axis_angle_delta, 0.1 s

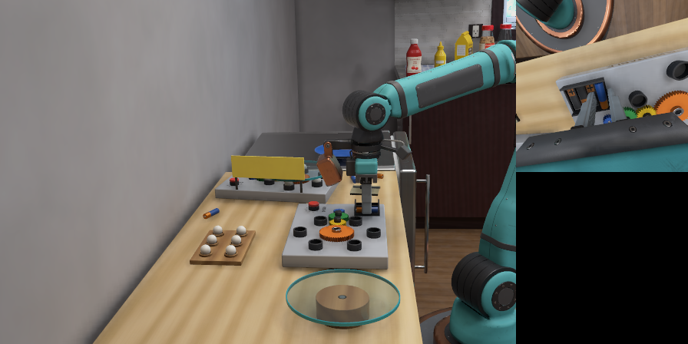R 339 202 911, 0 0 -100, -14 99 0, 22. Camera 142 1534 1392, 31 -91 -28, -95 -31 -6

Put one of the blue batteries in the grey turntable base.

position: 0.0 0.0 0.1; rotation: -0.56 0.81 -0.16 0.1; gripper: 2.7
